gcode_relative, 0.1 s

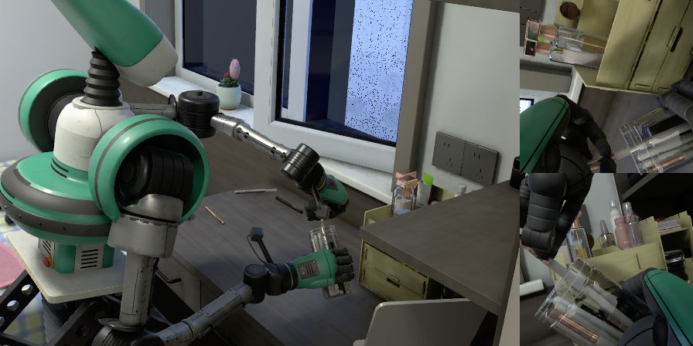R 501 -188 94, 86 32 -39, 49 -71 51, 28, tips 16 21 123, 21 68 124, 5 59 124, -12 64 121, -27 78 108. L 489 -142 181, 12 51 -85, -97 23 0, 0, tips 18 -36 107, 19 -53 109, 6 -44 67, -10 -41 60, -22 -40 54. Base. Camera -364 -1079 781, 55 75 -37, 82 -58 3

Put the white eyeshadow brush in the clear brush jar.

T1 G91 G1 X0.0 Y0.0 Z0.0 A0.0 B0.0 C0.0 S12.8
T2 G91 G1 X0.8 Y3.2 Z3.8 A0.0 B0.0 C0.2 S1.0
T2 M100 (thumb) 0.0 1.1 0.1
